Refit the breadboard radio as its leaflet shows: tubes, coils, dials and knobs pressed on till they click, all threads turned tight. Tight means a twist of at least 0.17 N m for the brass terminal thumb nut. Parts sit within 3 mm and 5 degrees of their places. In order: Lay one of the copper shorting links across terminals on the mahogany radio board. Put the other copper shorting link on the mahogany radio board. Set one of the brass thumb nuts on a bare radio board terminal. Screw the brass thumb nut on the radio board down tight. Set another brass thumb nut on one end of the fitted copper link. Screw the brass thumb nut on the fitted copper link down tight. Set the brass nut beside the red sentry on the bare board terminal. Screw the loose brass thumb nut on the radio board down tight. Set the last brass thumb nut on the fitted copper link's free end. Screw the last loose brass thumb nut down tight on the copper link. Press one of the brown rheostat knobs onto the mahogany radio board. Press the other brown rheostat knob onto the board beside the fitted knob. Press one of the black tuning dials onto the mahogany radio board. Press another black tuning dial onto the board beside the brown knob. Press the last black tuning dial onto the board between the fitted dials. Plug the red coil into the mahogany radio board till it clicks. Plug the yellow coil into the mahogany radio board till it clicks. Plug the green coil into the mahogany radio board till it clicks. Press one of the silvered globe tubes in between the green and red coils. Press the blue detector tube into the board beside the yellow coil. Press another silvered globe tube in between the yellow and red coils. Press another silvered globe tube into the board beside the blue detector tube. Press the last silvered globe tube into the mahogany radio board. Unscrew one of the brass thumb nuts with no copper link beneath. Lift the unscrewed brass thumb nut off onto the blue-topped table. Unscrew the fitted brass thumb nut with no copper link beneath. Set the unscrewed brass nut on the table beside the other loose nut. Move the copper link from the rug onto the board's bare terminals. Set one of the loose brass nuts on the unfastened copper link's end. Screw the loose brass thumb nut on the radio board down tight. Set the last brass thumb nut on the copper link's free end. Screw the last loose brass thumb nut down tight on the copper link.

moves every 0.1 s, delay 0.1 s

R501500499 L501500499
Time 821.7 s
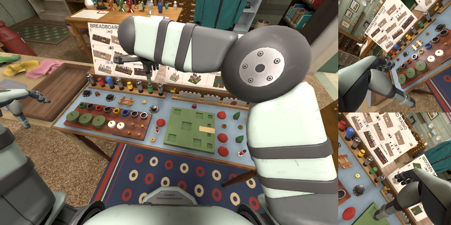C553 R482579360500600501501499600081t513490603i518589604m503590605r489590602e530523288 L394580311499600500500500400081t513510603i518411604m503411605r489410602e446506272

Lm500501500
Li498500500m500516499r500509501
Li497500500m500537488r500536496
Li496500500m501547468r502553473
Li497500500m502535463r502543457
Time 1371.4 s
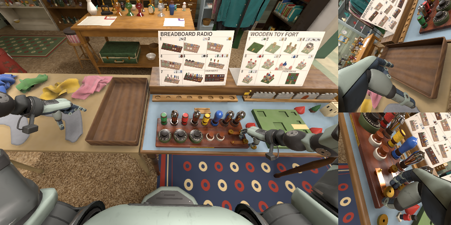C553 R594643318499600501443498582034t513516604i520562605m505562605r492533555e602533281 L406603321500600500449500414061t512511603i513411604m505464562r491466555e431511277

R500502499500446501500
R500501499500446501500
R500501499500446500500
R499501499500446500500
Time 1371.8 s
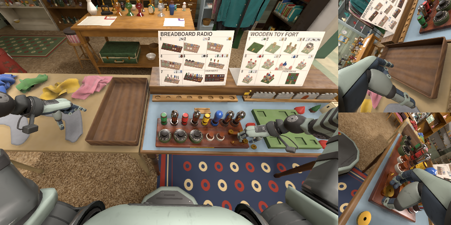C553 R594643318498600502401498516034t513516604i520562605m505562605r492533555e600541289 L406603321500600500449500414061t512511603i513411604m505464562r491466555e431511277

R500501499500446500500
R500502499500446500500
R500502499500446499500
R500501498500446499500
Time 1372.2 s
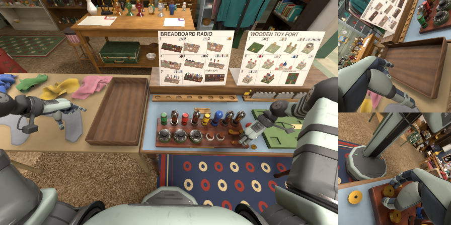C553 R594644317498600502426500433034t513516604i520562605m505562605r492533555e584550302 L406603321499600500449500414061t512511603i513411604m505464562r491466555e431511277

R500500499500447500500
R500501499500464500500
R501501499500485500500
R502501499
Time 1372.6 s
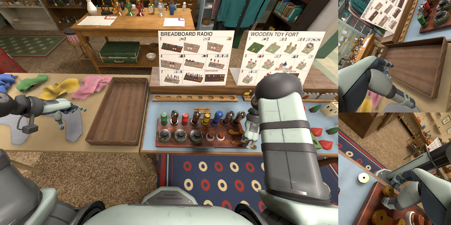C553 R594644317498600501477501403034t513516604i520562605m505562605r492533555e567554308 L406604321500600500449500414061t512511603i513411604m505464562r491466555e432511277

hold
Rt500501500i500499500m500499500
R501501499t500504500i500495500m500495500
R502501499500502500500t500508500i500492500m500492500
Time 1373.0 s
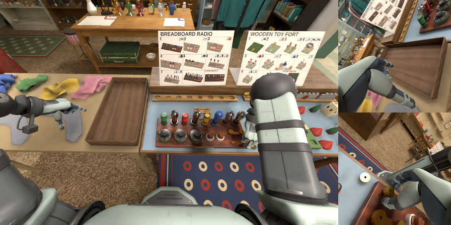C553 R594644317498600501479501402033t513516604i520562605m505562605r492533555e565554308 L406603321499600500449500414061t512511603i513411604m505464562r491466555e431511277

Rt500510500i500494500m500490500
Rt500504500i500494500m500495500
Rt500501500i500498500m500499500
Rt501508498i499495499m500497498r500501499
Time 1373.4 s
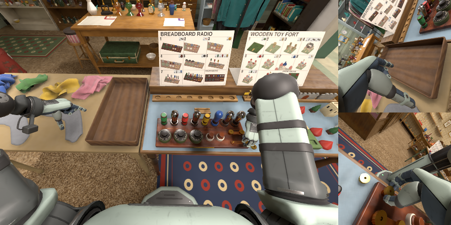C553 R595644317498600501477501403020t513522605i520555606m506555606r492533555e567554308 L406603321500600500449500414061t512511603i513411604m505464562r491466555e431511277

Rt501515495i499492497m499493496r500500498
R501502500500502500500t502518494i499490496m499492496r500500497
R501501500500519500500
R501501500500540500500t502518494i498489497m500491497r500500498
R502501499500552501500m500492498r500500498
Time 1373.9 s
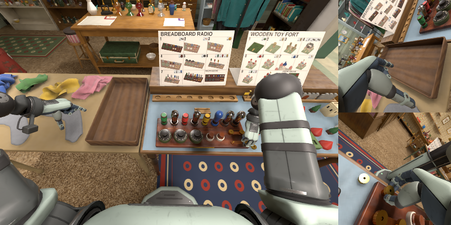C553 R595644317499600501467501406017t512524604i521555605m505553604r492534552e571553307 L406604321500600500449500414061t512511603i513411604m505464562r491466555e432511277

R502501500500555501500r500500498
R502501500500555500500
R502501500500555500500t505517495r500500498
R501501499500556500500
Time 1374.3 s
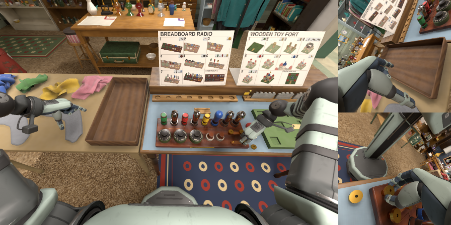C553 R594644318499600501410499456016t511525604i521555606m505553605r492534550e592548297 L406603321500600500449500414061t512511603i513411604m505464562r491466555e431511277

R502501499500555500500t504513496i498491497m500495497r500501498
R502501499500554500500t503512496m500496498
R502501499500555500500t502514496i498491497m500495498
R501501499500555500500t502517495i498490497r500501499
